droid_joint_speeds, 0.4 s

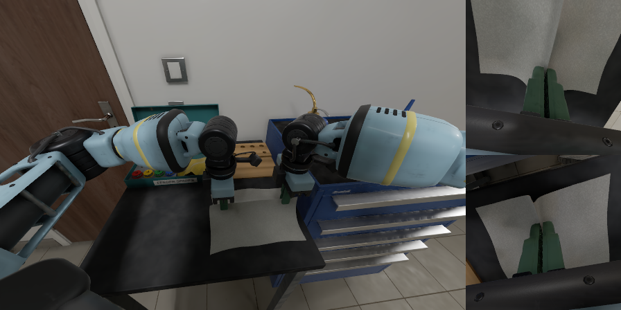R joints 135 10 -104 82 -74 81 -47, 535 -10 58, 0 0 -100, -90 -43 0, 2. L joints 118 38 -81 114 92 -97 11, 458 146 58, 0 -1 -100, -90 -43 1, 2. Torso joints 359. Base. Head 20 36. Camera 213 30 417, 76 28 -58, 34 -94 0

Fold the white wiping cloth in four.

[0.08, -0.05, 0.08, -0.14, 0.08, 0.13, -0.07, 0.97, 0.10, -0.01, 0.09, -0.10, 0.12, -0.11, -0.06, 0.97, 0.000, 0.000, 0.000, 0.000, 0.00, 0.00]
